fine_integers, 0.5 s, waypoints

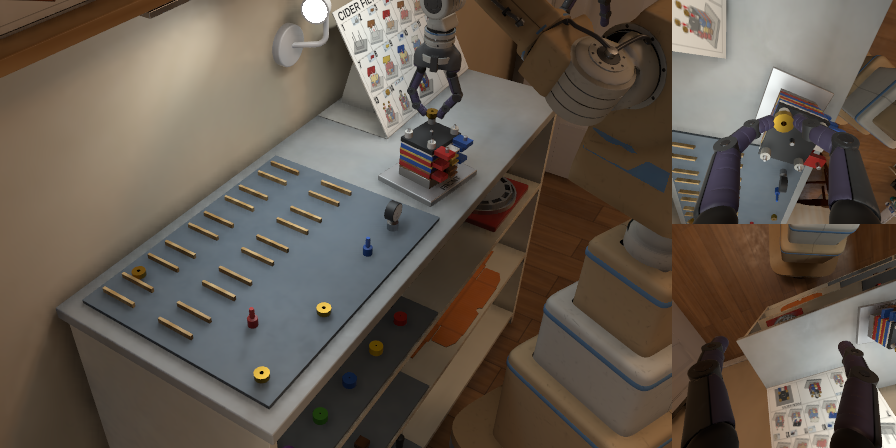R 387 -135 267, 0 0 -100, 0 100 0, 126, tips 0 -74 146, 0 74 147. L 462 173 134, 0 1 -100, -78 -63 0, 18, tips 0 17 146, 0 -17 146. Base. Camera -534 1042 871, 66 -42 -62, -54 -84 0
38723,-13460,26675,-4,-31389,20,12610,0,-7439,14611,0,7365,14673,46249,17323,13369,-28287,13570,53,1788,0,1738,14555,0,-1710,14584,0,0,0

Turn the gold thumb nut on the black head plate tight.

38690,-13449,26689,-3,-31400,37,12610,0,-7436,14613,0,7360,14675,46210,17266,13335,-29218,11480,9,2670,0,2175,14576,0,-2208,14609,3,-5,-1
